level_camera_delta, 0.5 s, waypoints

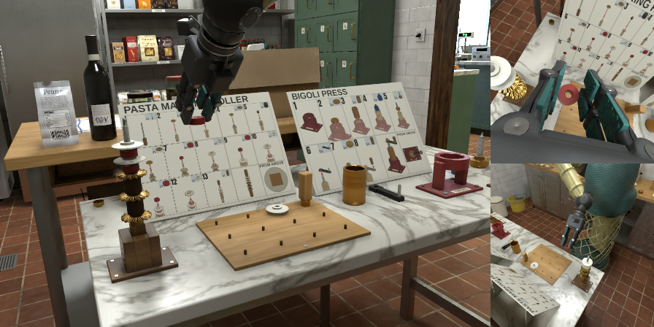R -96 94 740, -36 71 61, 86 -1 51, 29. Camera 373, -1 27 96, 100 4 0

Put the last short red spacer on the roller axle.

R409454460499496500490
